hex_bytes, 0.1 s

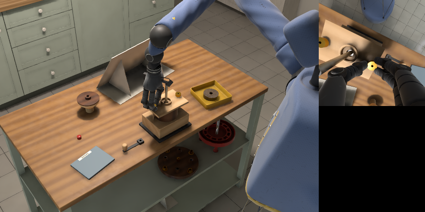R -10 1102 1318, 0 100 0, -49 0 -87, 16, tips 0 -22 177, 15 15 178, -15 17 177. Camera 2122, 1 64 76, 100 -1 0

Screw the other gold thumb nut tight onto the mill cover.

8058007FD7FC80273CDD08007F080180080E800800812801
